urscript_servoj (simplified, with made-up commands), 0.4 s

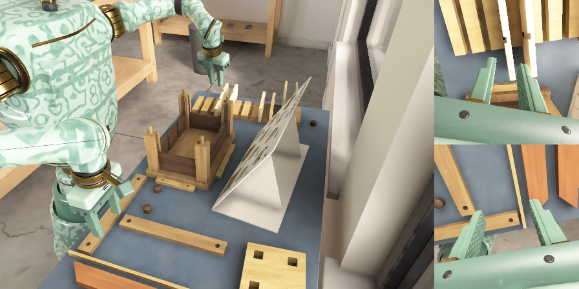R joints 123 72 -120 117 -117 97 13, 421 -362 155, 0 -1 -100, -1 -100 1, 56. L joints 109 64 -103 119 119 -112 -16, 441 336 163, 5 19 -98, 96 -28 0, 27. Torso joints 294. Base. Camera 774 -705 682, -24 76 -60, 95 30 0
right: servoj([2.1486, 1.2639, -2.0890, 2.0417, -2.0340, 1.6980, 0.2322])
right: rq_move(126)
left: servoj([1.9027, 1.1213, -1.7955, 2.0733, 2.0823, -1.9535, -0.2724])
left: rq_move(192)
set_torso([0.294])
set_base([0.000, 0.000, 0.0000])

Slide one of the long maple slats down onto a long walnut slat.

left: servoj([1.8746, 1.2946, -1.8007, 1.9038, 2.0579, -1.9655, -0.2931])
